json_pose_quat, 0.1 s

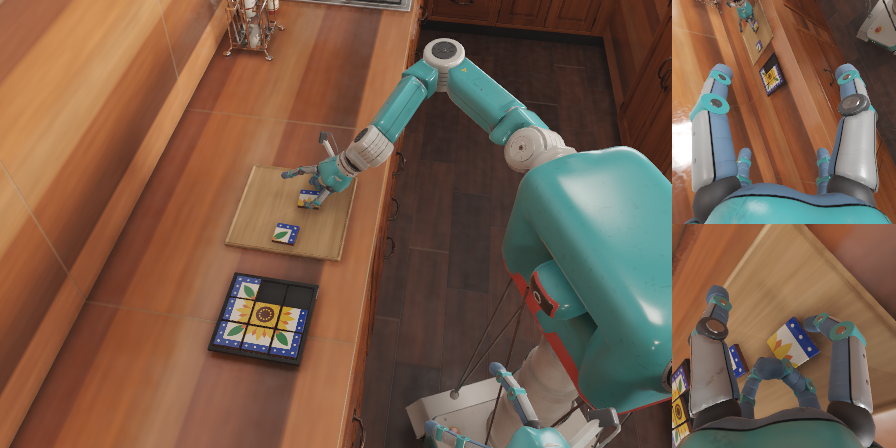R 477 -466 36, 60 -26 -76, -69 31 -65, 46, tips 0 -76 122, 37 0 124, 0 -17 79, -36 0 124. L 444 267 376, 14 -73 -67, -92 16 -37, 126, tips 0 73 123, 73 0 123, 0 -73 123, -73 0 123. Base. Camera 687 465 1076, -18 -61 -77, -96 28 0
{"right": {"position": [0.477, -0.466, 0.036], "rotation": [0.193, -0.511, 0.787, -0.288], "gripper": 0.046, "thumb": [0.000, -0.076, 0.122], "index": [0.037, 0.000, 0.124], "middle": [0.000, -0.017, 0.079], "ring": [-0.036, 0.000, 0.124]}, "left": {"position": [0.444, 0.267, 0.376], "rotation": [0.171, 0.532, -0.742, 0.370], "gripper": 0.126, "thumb": [0.000, 0.073, 0.123], "index": [0.073, 0.000, 0.123], "middle": [0.000, -0.073, 0.123], "ring": [-0.073, 0.000, 0.123]}, "base": [0.000, 0.000, 0.000]}

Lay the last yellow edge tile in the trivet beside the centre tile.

{"right": {"position": [0.476, -0.465, 0.030], "rotation": [0.191, -0.512, 0.786, -0.289], "thumb": [0.000, -0.077, 0.122]}}
